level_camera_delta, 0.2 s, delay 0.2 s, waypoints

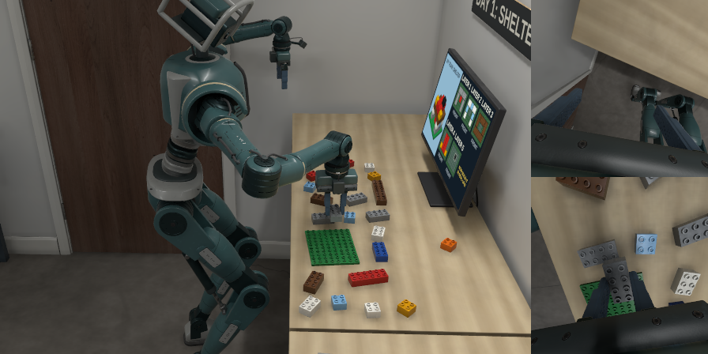R 189 873 1425, 0 100 0, 100 0 6, 31. L 55 732 2143, 1 100 0, 13 0 -99, 110. Base. Camera 934, 0 47 88, 100 1 0

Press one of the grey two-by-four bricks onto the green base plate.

R511513437500499500470 L500500500500500501500 B500500500
